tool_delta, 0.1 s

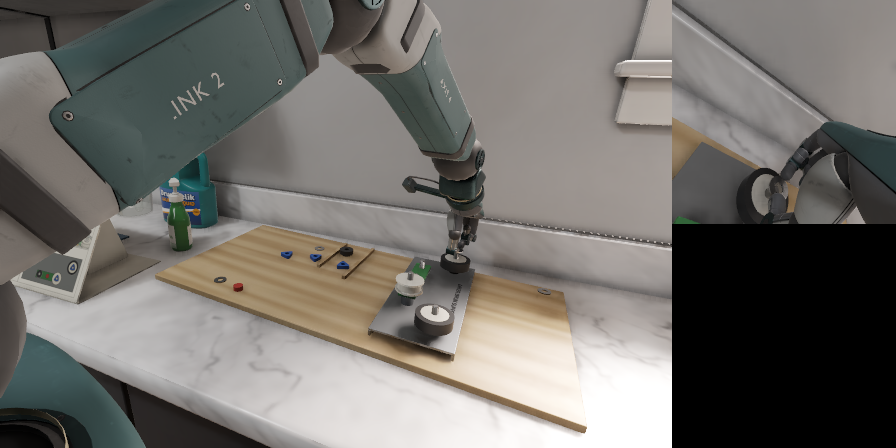R 260 291 667, 0 100 0, 66 0 75, 11, tips 17 26 107, 18 60 108, 6 45 64. Base. Camera 362, 1 34 94, 100 -3 0

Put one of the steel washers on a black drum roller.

R500499502500500500489t500502498i501494497m500500499 B500500500
